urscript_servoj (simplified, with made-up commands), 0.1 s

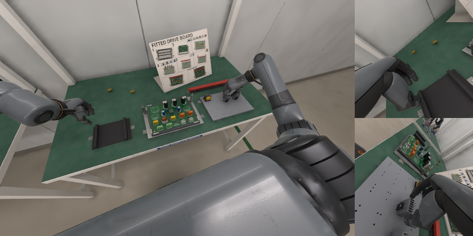R joints 7 54 15 81 88 -93 -88, 491 -509 51, 17 -2 -98, 24 97 3, 24, tips 17 19 123, 26 74 125, 6 44 75, -13 40 67. L joints 67 91 -71 117 -113 51 -129, 527 229 150, 1 0 -100, -100 6 -1, 35, tips 17 -21 124, 26 -72 125, 6 -72 125, -13 -40 66. Torso joints 648. Base. Head -21 56. Camera 116 -26 578, 52 -20 -83, -36 -93 0
right: servoj([0.1301, 0.9362, 0.2594, 1.4185, 1.5417, -1.6181, -1.5309])
right: rq_move(192)
right: set_thumb([0.017, 0.019, 0.123])
right: set_index([0.026, 0.074, 0.125])
right: set_middle([0.006, 0.044, 0.075])
right: set_ring([-0.013, 0.040, 0.067])
left: servoj([1.1712, 1.5876, -1.2471, 2.0487, -1.9717, 0.8887, -2.2562])
left: rq_move(163)
left: set_thumb([0.017, -0.021, 0.124])
left: set_index([0.026, -0.072, 0.125])
left: set_middle([0.006, -0.072, 0.125])
left: set_ring([-0.013, -0.040, 0.066])
set_torso([0.648])
set_base([0.000, 0.000, 0.0000])
set_head([-0.3706, 0.9810])

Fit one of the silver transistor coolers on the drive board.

right: servoj([0.1295, 0.9276, 0.2521, 1.4071, 1.5342, -1.6085, -1.5450])
left: servoj([1.1710, 1.5888, -1.2470, 2.0497, -1.9717, 0.8883, -2.2560])
left: set_thumb([0.017, -0.022, 0.124])
left: set_middle([0.006, -0.071, 0.125])
set_base([0.000, 0.000, -0.0004])
set_head([-0.3695, 0.9810])
